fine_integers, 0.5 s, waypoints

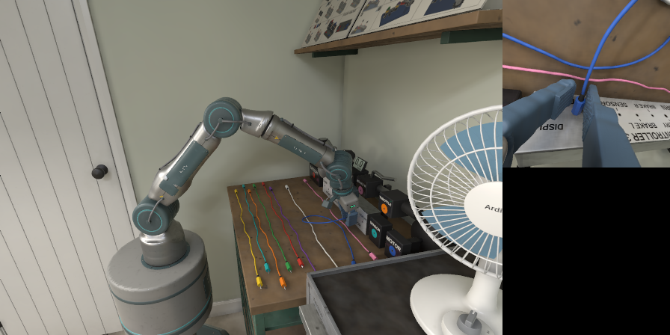R 693 -65 34, 29 26 -92, -4 96 26, 17. Base. Camera 268 -860 568, 11 93 -35, 99 -14 -7
69300,-6459,3413,-56,28194,3878,1674,0,0,0

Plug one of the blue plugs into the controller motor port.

69307,-6533,3293,33,28088,3828,0,1,6,1
